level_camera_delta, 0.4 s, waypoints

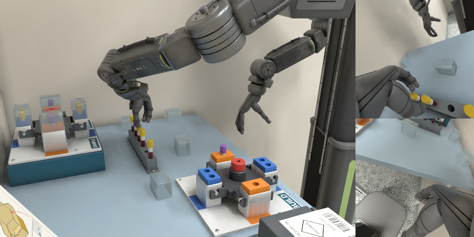R 271 449 1083, 38 90 -22, -92 39 0, 81, tips 13 -10 103, 18 89 104, 3 90 105, -11 90 102, -24 88 86. L -104 354 892, 0 100 0, -41 0 -91, 32, tips 13 -17 104, 20 -61 105, 5 -62 105, -8 -34 55, -18 -33 50. Base. Camera 1287, 0 36 93, 100 0 0

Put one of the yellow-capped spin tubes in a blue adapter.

R500500500t500500500 L501512500500500500495t500496500i500501500m500501500r500500500l500500500
